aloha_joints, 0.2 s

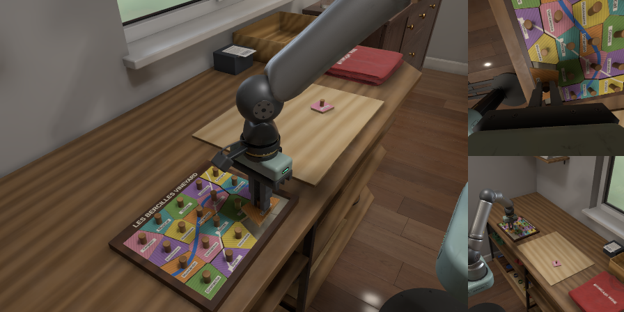R joints -27 31 12 102 -8 49 -41, 455 307 72, 0 0 -100, 99 -11 0, 14. Torso joints 406. Camera 175 723 555, 51 -62 -60, -79 -61 -4
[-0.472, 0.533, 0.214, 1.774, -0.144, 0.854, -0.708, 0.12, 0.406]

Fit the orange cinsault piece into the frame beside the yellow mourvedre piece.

[-0.479, 0.558, 0.212, 1.781, -0.145, 0.818, -0.693, 0.00, 0.406]
